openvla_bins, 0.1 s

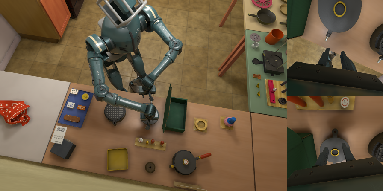R 35 166 1262, -2 37 93, -100 6 -5, 44. L 21 1 1327, -2 39 92, -100 6 -5, 36. Base. Camera 1335, 3 -38 -92

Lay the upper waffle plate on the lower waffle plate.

127 137 129 128 133 141 101 137 136 129 128 133 141 84 128 128 128
